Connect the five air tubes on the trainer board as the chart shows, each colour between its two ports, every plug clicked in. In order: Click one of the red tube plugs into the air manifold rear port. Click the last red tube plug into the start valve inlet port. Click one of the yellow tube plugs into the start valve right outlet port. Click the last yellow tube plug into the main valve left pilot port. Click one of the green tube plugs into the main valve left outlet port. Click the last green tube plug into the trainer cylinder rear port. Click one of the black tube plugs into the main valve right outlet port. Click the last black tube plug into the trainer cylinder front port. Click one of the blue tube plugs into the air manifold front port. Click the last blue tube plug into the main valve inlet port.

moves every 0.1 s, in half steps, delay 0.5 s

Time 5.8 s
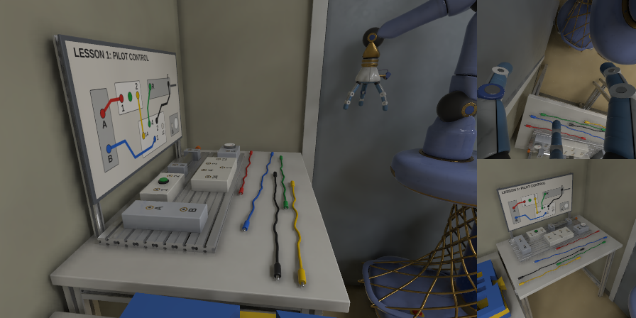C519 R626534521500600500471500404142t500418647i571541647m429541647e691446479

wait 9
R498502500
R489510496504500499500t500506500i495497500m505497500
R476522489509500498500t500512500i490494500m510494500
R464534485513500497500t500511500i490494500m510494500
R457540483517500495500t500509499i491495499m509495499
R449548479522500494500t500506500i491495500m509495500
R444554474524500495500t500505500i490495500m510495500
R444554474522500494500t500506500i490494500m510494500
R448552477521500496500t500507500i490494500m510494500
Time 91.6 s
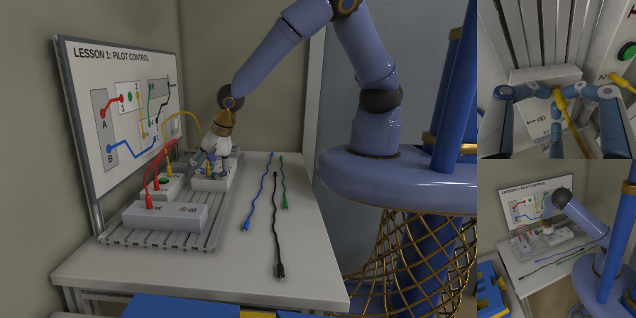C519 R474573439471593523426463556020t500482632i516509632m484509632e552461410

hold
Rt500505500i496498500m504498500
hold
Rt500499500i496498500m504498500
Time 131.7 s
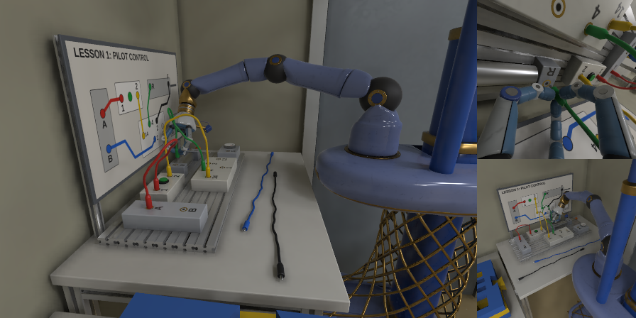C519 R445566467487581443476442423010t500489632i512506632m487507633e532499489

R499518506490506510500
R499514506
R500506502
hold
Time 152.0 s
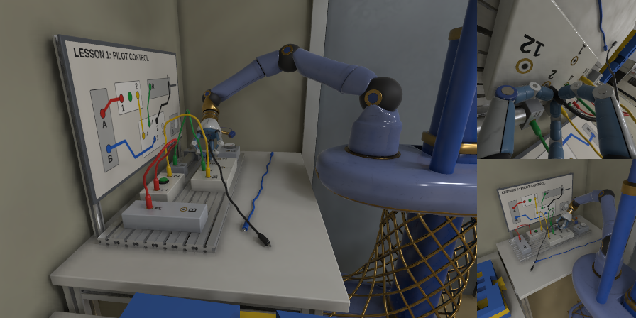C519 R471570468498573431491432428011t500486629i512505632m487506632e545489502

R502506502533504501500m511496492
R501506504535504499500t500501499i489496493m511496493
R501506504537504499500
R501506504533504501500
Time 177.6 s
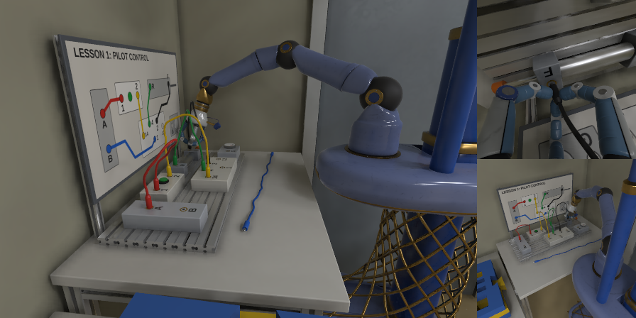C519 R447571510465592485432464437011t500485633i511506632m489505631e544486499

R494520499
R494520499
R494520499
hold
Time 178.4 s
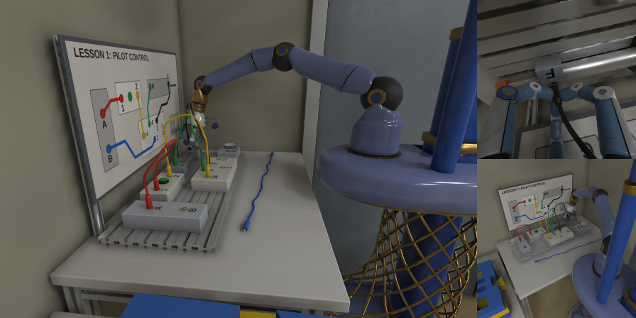C519 R447573511472596492429474434010t500486632i511507631m489505631e539488494

R500496500
R500494500
Rt500516488i481489483
hold
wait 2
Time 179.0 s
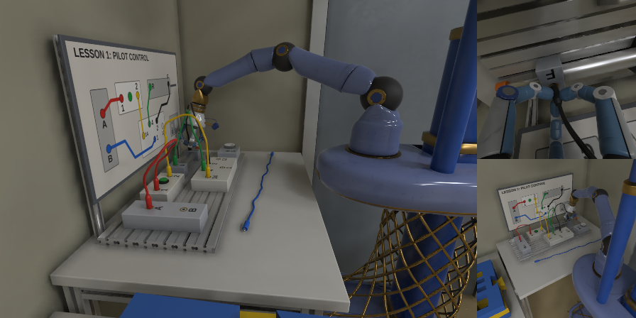C519 R447573511473596492429474434010t500486632i511507631m489505631e539488495

R498498500t500508494i489494492m510495493
R500498500t500499500i499500500m501500500
Ri501500500m499500500
R502500500t500498500i501501500m499501500
Rt500498500i501501500m499501499
R505498505t500497500i502501500m499501499
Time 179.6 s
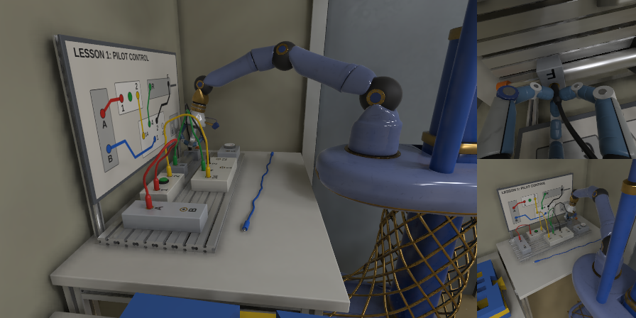C519 R447572511472596492429474434009t500486632i511507631m490505631e539487495

R515494515t500492500i508504500m492506500
R531486527t500488501i514508500m486509500
R550478537i513508500m488508501
R560474535500504498500t500495500i506504500m494504501
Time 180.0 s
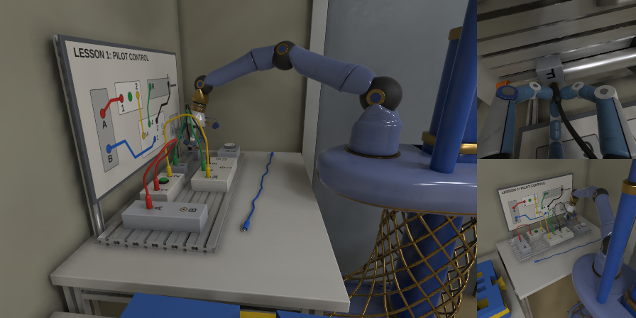C519 R448572511472596492429474434013t500485632i513507632m488505632e540487495

R560478516503516495500i500500501m499501501
R555486491504530491500i498499500
R558490467505542485500
R565488454506548483500
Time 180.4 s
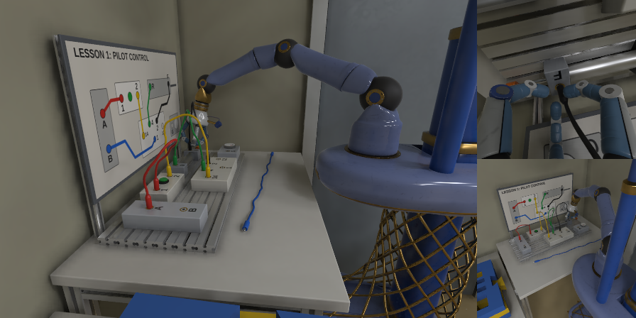C519 R452570515472596492429474434035t500475633i522513632m478512631e545482498

R574488438506554481500
R579490424504560478500
R579490412500562478500
R575492403499560477500e507464434
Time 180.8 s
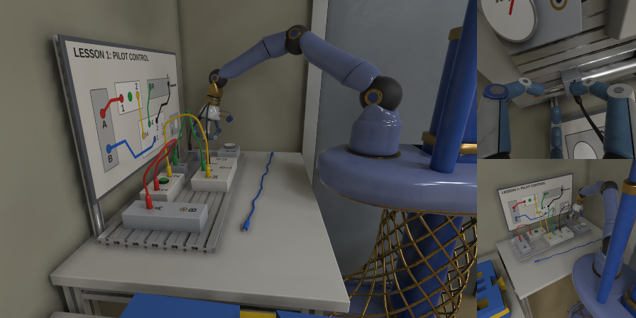C519 R465567516475597498419478446042t500472633i525515633m475514633e551469494

R570494396495560476500
R563496390493560476500
R556498385490560478500
R551502382490560480500
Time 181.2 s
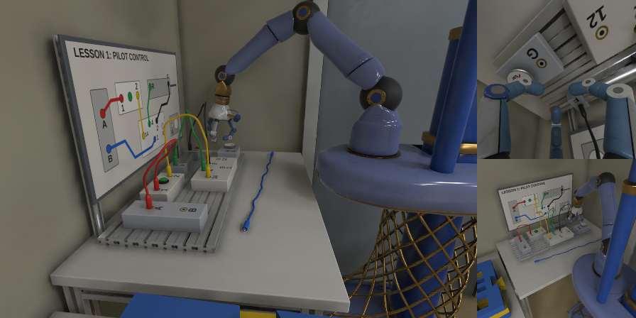C519 R481564503490599509402492483041t500472633i525515632m475514633e553456477

R543504380488560481500
R535504379485560483500
R527506377482560486500
R522508374480560488500
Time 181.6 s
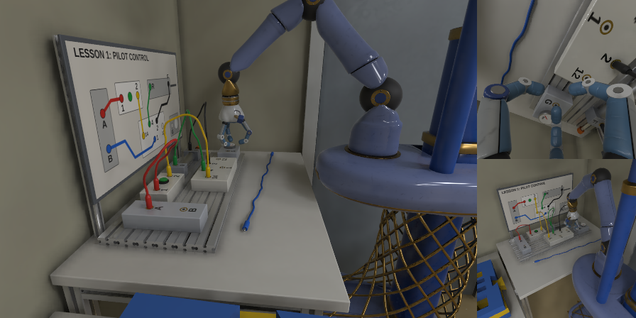C519 R496563480509599505404507527041t500472633i525515632m475514633e554451466

R514512372480560490500
R506514373479560492500
R499518375477560493500
R495522376476560495500
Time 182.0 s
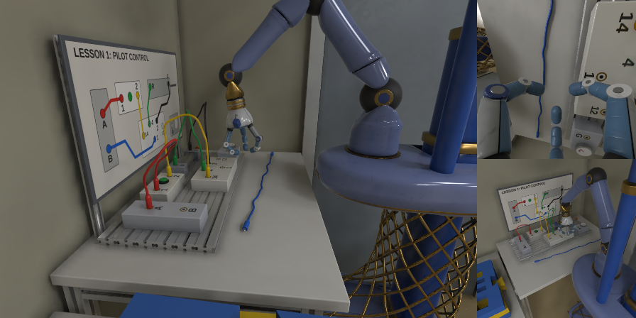C519 R505564454520597490427521564041t500472633i525515632m475514633e554449459

R487526385478560500500
R483528394477556501500
R480532410479552504500e472526519
R480536427483546505500e465534530
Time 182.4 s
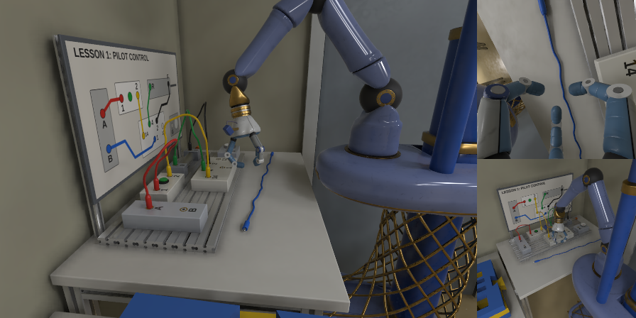C519 R508567427517593469463536586041t500472633i525515632m475514633e553450454

R483538445489534504500e461540531
R484540458493522505500e457548530
R489542473495510503500
R493538486
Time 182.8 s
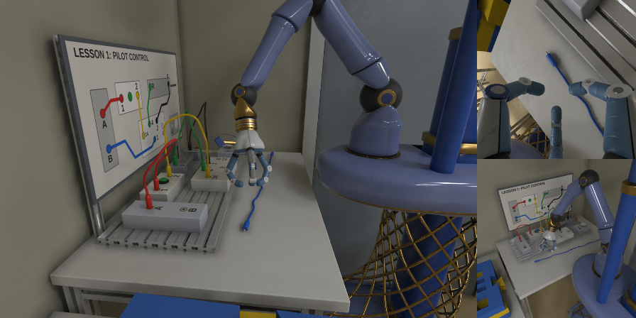C519 R505573403502587451500549587041t500472633i525515632m475514633e548454454

R495522493
hold
hold
hold
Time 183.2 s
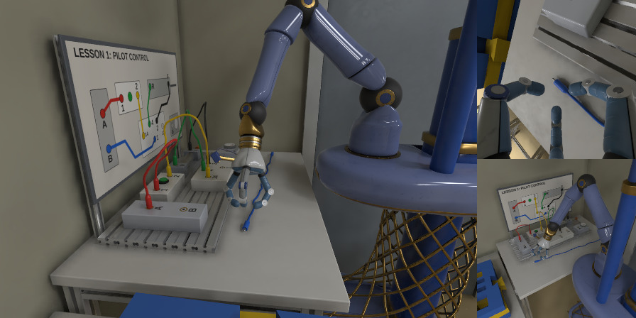C519 R501580393489584446517555582041t500472633i525515632m475514633e542460457

R509510496498502500500t500503500i498499500m502499500
R516522493t500505500i496497500m504498500
R511526496500502500500m504498500
R505524497t500503500i496498500m504498500
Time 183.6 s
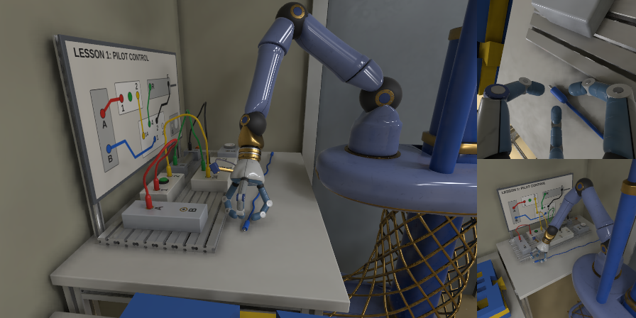C519 R500585391488583446518556581041t500472633i525515632m475514633e537465460

R502516498t500503498i494497497m506497497
Rt500509495i487494493m512494493
Rt500513492i482492489m517492489
Rt500509495i487495493m513495493
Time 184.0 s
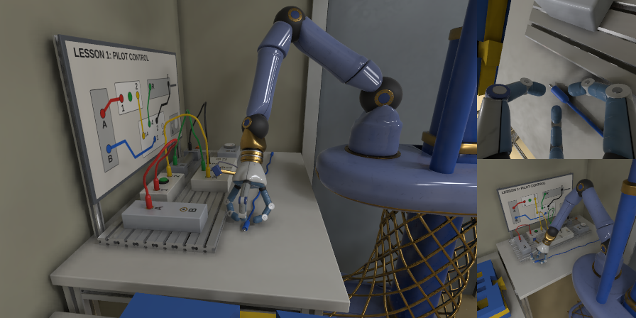C519 R502587390488583445519556581037t500474633i523514632m477513633e536468463

Rt500492505i506507506m494507506
Rt500490508i505508506m495508506
Rt500496505i500504503m500504503
Rt500503499i497501500m503501500
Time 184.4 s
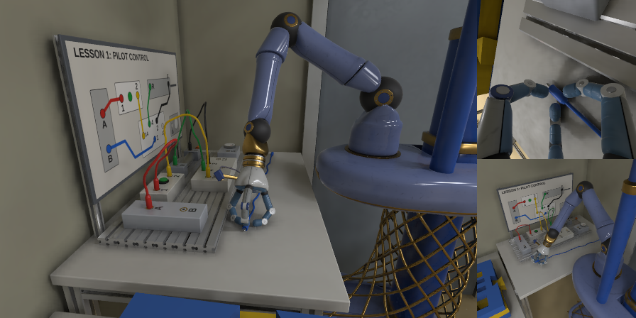C519 R503590390487583446519556581022t500480630i517507629m483507629e534471464

Rt500506498i495499499m504500499
Rt500504499i497500500m503500500
R498500500
R498492500m503501500
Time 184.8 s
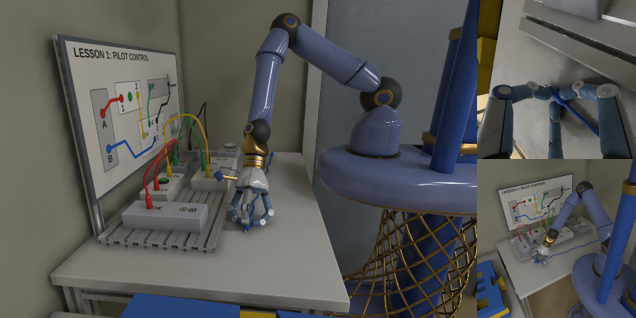C519 R503590390487583446519556581020t500479632i515507630m485506630e534471464

R498478502i497500499m504500499
R500464502t500502499i496499498m504499498
R500458500t500503499i495498498m505498498
R500458498t500503499i494498497m506498497
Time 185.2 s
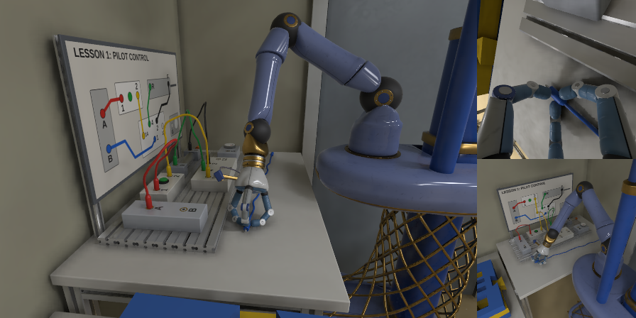C519 R503590390487583446519556581015t500483631i513506630m486506630e534471464

R500470500i493498496m507497496
R500486500t500502499i492498495m508497495
Ri491497495m509497495
Rt500502499i491497494m510497494
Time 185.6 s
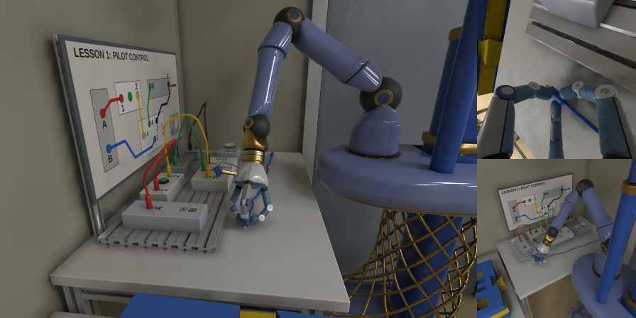C519 R503586390487583446519556581014t500485631i513506631m487507631e537467462

Ri490497494
Rt500502500i489497493m511496493
hold
R500502500
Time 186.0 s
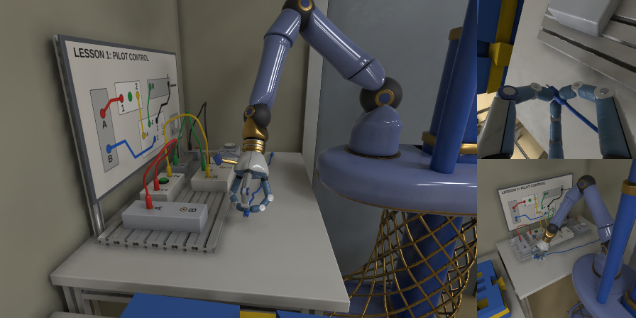C519 R503580390487583445519556581012t500487630i513506631m487506631e541460459

Rm511497492
Ri488498493m512497492
Rt500500501
hold
